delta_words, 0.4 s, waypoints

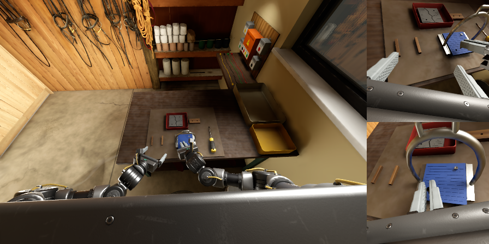R -4 744 345, -31 57 76, 93 4 35, 8. L -158 699 271, 30 57 77, 93 0 -36, 110. Base. Head -2 55. Camera 818, 0 82 57, 100 0 0

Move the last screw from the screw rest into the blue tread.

R left 6 down 7 away 4 tipright 1 close 8 L right 1 B500500500
